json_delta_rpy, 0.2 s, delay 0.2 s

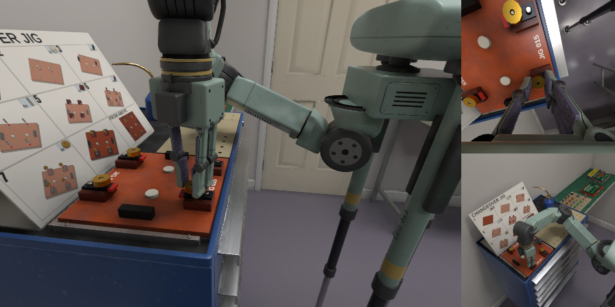R 538 270 66, 0 0 -100, -95 31 0, 23. Base. Camera 448 582 260, 9 -90 -43, -99 -11 3

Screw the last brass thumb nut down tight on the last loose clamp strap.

{"arm": {"rotation": {"roll": 0.0, "pitch": 0.0, "yaw": -25.5}, "grip": 0.12}}
